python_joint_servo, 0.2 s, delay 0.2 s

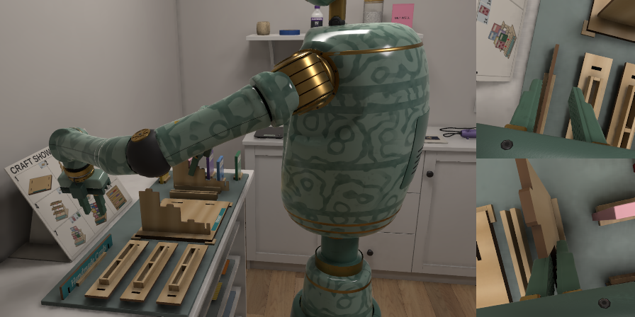R joints 72 31 -95 66 -125 60 9, 594 -222 90, 30 9 -95, 28 -96 0, 5. L joints 63 37 -62 60 -125 90 -84, 575 279 155, 9 -32 -94, -96 -29 0, 32. Torso joints 441. Base. Camera -238 1067 636, 43 -85 -31, -90 -44 -2
right.servo_j([1.261, 0.548, -1.662, 1.148, -2.174, 1.042, 0.156])
right.gripper.move(0.005)
left.servo_j([1.105, 0.649, -1.075, 1.055, -2.177, 1.573, -1.475])
left.gripper.move(0.032)
torso.move(0.441)
base.move(0.000, 0.000, 0.000)

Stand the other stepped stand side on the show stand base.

right.servo_j([1.293, 0.570, -1.665, 1.196, -2.178, 1.077, 0.163])
right.gripper.move(0.000)
left.servo_j([1.104, 0.650, -1.074, 1.058, -2.177, 1.573, -1.473])
